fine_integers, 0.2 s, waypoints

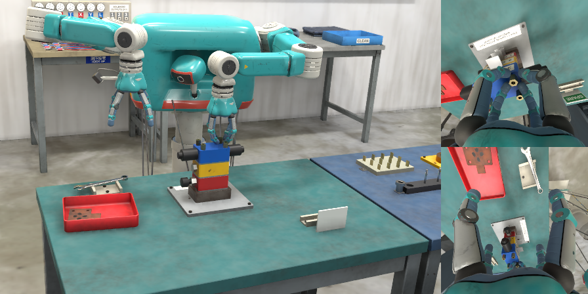R 459 -232 244, -1 0 -100, -67 74 0, 126, tips 0 -73 123, 73 0 123, 0 73 123, -73 0 123. L 460 22 176, -1 3 -100, -61 79 2, 22, tips 0 18 123, 18 0 124, 0 -17 123, -17 0 123. Base. Camera 1977 -307 707, -92 20 -34, 19 98 5
45930,-23208,24424,11298,-29245,7,12610,0,-7270,12306,7286,0,12287,0,7280,12296,-7268,0,12288,45955,2212,17630,-10175,29682,405,2169,0,1800,12317,1766,0,12356,0,-1709,12305,-1727,0,12284,0,0,0

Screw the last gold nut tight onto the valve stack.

45793,-23212,24510,11302,-29260,14,12610,0,-7183,12275,7250,0,12277,0,7237,12280,-7259,0,12295,45798,2236,17592,-17461,25995,382,1238,0,1281,12317,1168,0,12356,0,-1221,12312,-1277,0,12340,-3,-2,4
